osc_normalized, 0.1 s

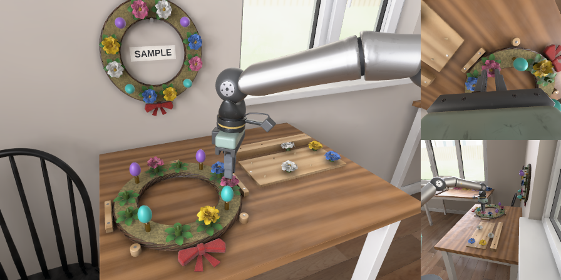R 701 127 85, 0 1 -100, -16 99 1, 17. Base. Camera 483 645 454, 42 -79 -45, -88 -47 0

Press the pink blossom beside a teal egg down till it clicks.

[0.000, 0.000, 0.000, 0.000, 0.000, 0.000, 0.99, 0.000, 0.000, 0.000]
